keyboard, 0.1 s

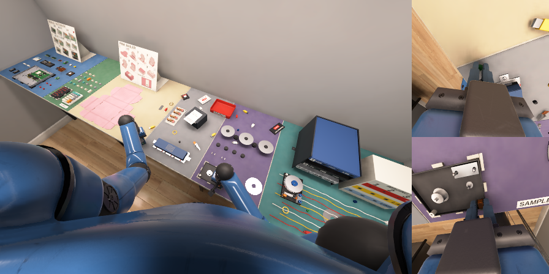R 79 794 181, 0 100 0, 88 0 -47, 17. L -423 801 456, 0 100 1, 87 0 49, 10. Base. Camera 821, 0 85 53, 100 0 0

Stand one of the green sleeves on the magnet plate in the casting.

R> d3 r9 L> d7 r13 s4 x4
